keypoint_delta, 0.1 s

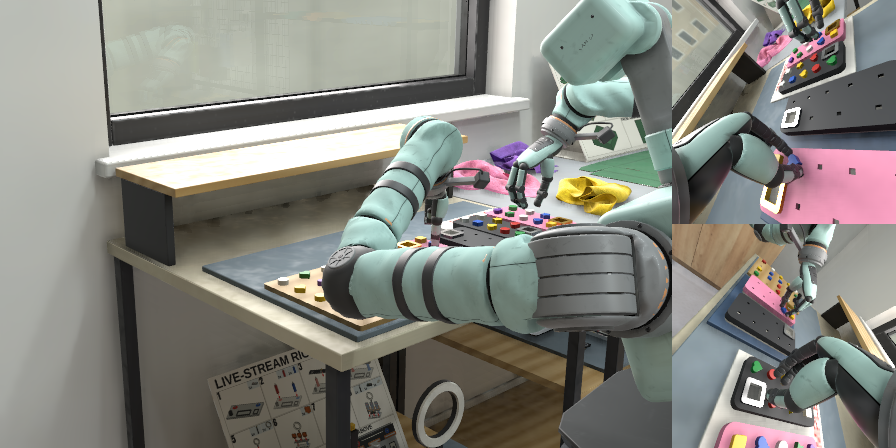R 340 394 1494, -2 100 -1, -95 -2 -32, 15, tips 12 25 104, 18 53 105, 3 53 106. L 160 424 1371, 1 100 2, -7 2 -100, 8, tips 13 -25 105, 13 -53 106, 6 -38 54. Base. Camera 479, 0 28 96, 100 0 0

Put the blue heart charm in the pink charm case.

R500500500504500502496500499t500500500i500499500m500500500 L493487494500500496502500505t500503500i500498499m500500501 B500500500
